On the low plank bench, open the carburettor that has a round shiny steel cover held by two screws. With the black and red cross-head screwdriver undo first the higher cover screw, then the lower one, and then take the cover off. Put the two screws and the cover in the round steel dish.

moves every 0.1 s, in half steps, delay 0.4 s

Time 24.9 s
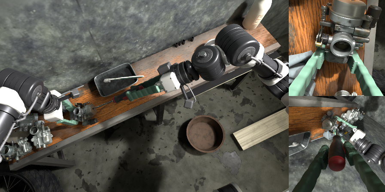C568 R480652314414550488474438426027e606653324 L416696308509600503522501402043e409594237

hold
hold
hold
R494500500501500499500
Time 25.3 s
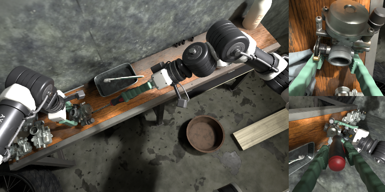C568 R477655313418554483463427443027e603648326 L415697307499600500521501402043e411594240

R490498499
R483498497501500496500
R477498497501500493500
R476500496
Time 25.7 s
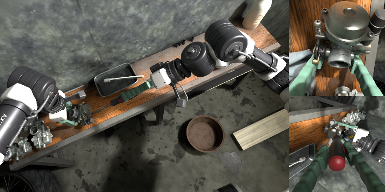C568 R477655313418554482462425446027e603649326 L415698307497600500522501402042e411594240

R479502496501500496500
R484506496
R490506499
R494502500
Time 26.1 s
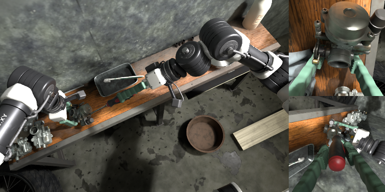C568 R473655313420557482460427445027e598646326 L415698307497600500522501402042e411594240

hold
R500500500
hold
hold
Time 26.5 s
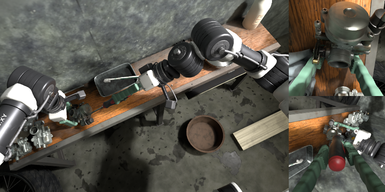C568 R470656312421559483458428445027e594644326 L415698307497600500522501402042e411594240

hold
R496502501487508499500
R493504501477514494500
R494504500484510496500
R497502500
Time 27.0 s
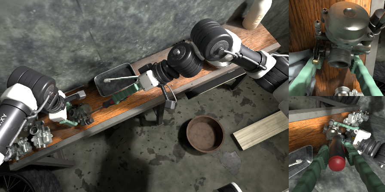C568 R469656312421559483458428445027e594644326 L415698307497600500522501402042e411594240

R497504500
R496504499
R494504500
R494504500
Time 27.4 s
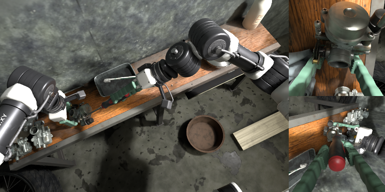C568 R468656312421559482453423456027e592645325 L415698307497600500522501402042e411594240

hold
R494506497
hold
hold
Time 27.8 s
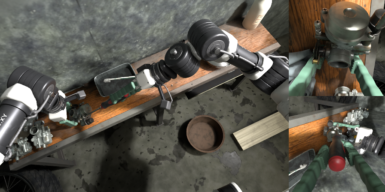C568 R468657312421559482453423456027e592645325 L415698307497600500522501402042e411594240

R496504499
R500502500
R503502500
R504500501
hold
R500500500
R497502500
R496504499
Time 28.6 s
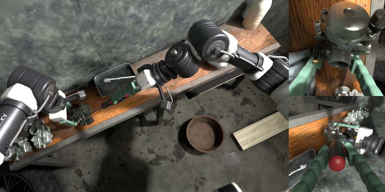C568 R468657312421559482453423456027e592646325 L415698307497600500521500402042e411594240

R494504500
R493506499
hold
hold
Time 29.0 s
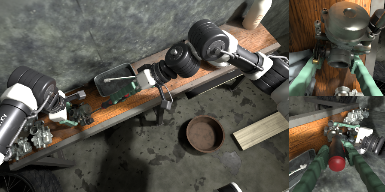C568 R468657312421559482453424456027e592646325 L415698307497600500521500402042e411594240

R497504497
R499502499
R500500500
R503500500
R501498501
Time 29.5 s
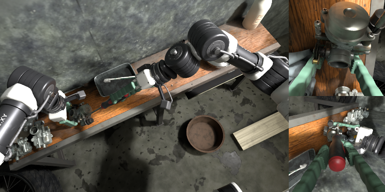C568 R468657312421559482453423456027e592646325 L415698307497600500521500402042e411594240

R500498503
L501506499499500501500
hold
hold
R501498501
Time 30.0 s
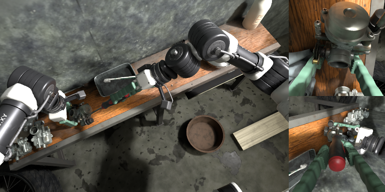C568 R468657312421559482453424456027e592646325 L415698307497600500521500402042e411594240

R504496501
hold
R500500500
R497502500
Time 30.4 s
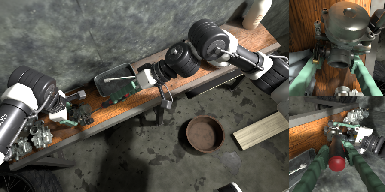C568 R468657312421559482453424456027e592645325 L415698307497600500521500402042e411594240

R497502500
R497502500
R496504499
hold
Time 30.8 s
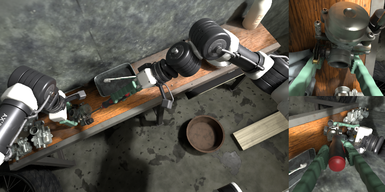C568 R468656312421559482453424456027e593645325 L415698307497600500521500402042e411594240

hold
hold
R499498501
R500498503
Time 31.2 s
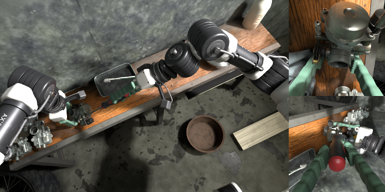C568 R468657312421559482453424456027e592645325 L415698307497600500521500402042e411594240

R500498503
R499498501
hold
hold
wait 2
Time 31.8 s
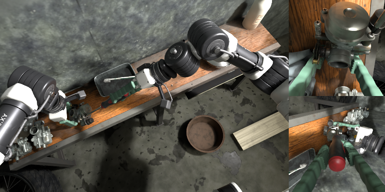C568 R468657312421559482453424456027e592645325 L415698307497600500521500402042e411594240

hold
R499502499
hold
R497502500
R497502500
R496504499
R496504499
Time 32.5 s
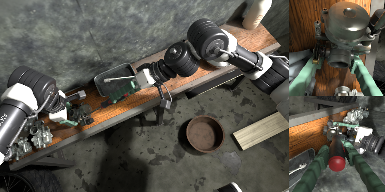C568 R467657312421559482453424456027e592645325 L415698307497600500521500402042e411594240

hold
hold
R494506497
R494508497
R493510496
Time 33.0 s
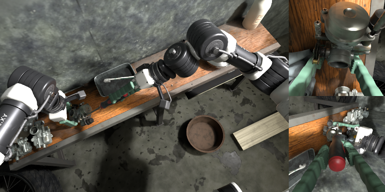C568 R467657312421559482453423456027e591645325 L415698307497600500521500402042e411594240

R491512494
R490512496
R487514496
hold
R487514496
hold
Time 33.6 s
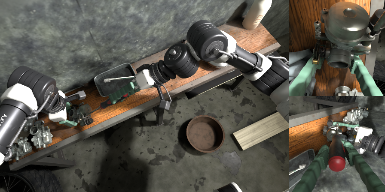C568 R467657312421558482453423456027e591646325 L415698307497600500521500402042e411594240

hold
R487516493 L507506501
R484516493 L508506503
R483518492 L511508503
R480520492501498499500
R480520492510492501500
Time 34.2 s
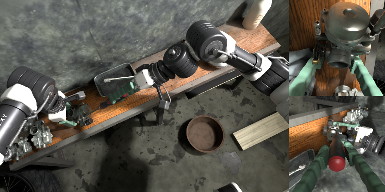C568 R466657312421558482453423456027e591646324 L414698307497600500521500402042e411594240

R480522492521484504500
R483522492528478506500
R483522492534474505500 L513508504
R482520490538470507500
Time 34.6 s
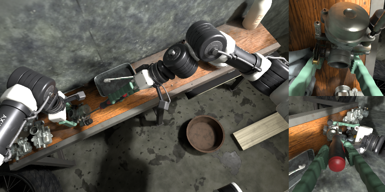C568 R466657312421558482454423455027e591646324 L414698307496600500521501402042e411594240

R482520490542468508500
R483522492547464510500e497486506
R482522493550462510500
R483520492554460511500
